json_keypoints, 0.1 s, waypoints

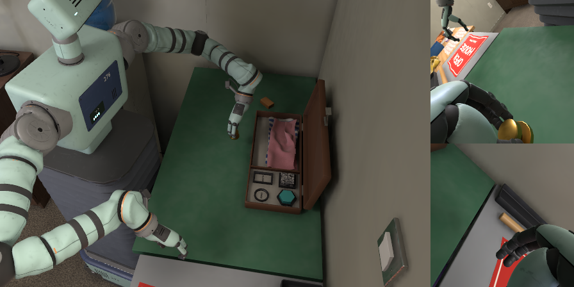R 414 -259 122, 0 0 -100, 100 -3 0, 44, tips 13 11 104, 18 68 105, 3 68 105. L 423 235 105, -1 1 -100, 1 100 1, 21, tips 13 -22 104, 19 -55 105, 4 -56 105. Base. Camera 689 -607 1025, -25 62 -75, 93 36 -2
{"right": {"points": [413.7, -258.8, 242.2, 381.5, -257.8, 122.2, 445.9, -259.7, 122.2], "thumb": [12.5, 10.9, 104.4], "index": [17.6, 67.9, 105.0], "middle": [3.2, 67.9, 104.8]}, "left": {"points": [424.9, 234.8, 225.4, 423.4, 256.0, 105.5, 423.0, 214.9, 105.3], "thumb": [13.2, -22.0, 104.1], "index": [18.6, -55.4, 105.2], "middle": [3.7, -55.9, 105.1]}, "base": [0.0, 0.0, 0.000]}

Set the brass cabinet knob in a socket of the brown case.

{"right": {"points": [413.3, -258.7, 242.3, 380.8, -257.6, 122.3, 446.0, -259.7, 122.3], "thumb": [12.6, 10.0, 104.2], "index": [18.1, 68.3, 105.2]}, "left": {"points": [460.7, 193.7, 225.4, 459.2, 207.0, 105.4, 460.9, 179.9, 105.4], "thumb": [14.8, -37.7, 99.4], "index": [17.6, -44.6, 102.0], "middle": [3.2, -51.1, 103.3]}, "base": [0.0, -0.1, -0.001]}
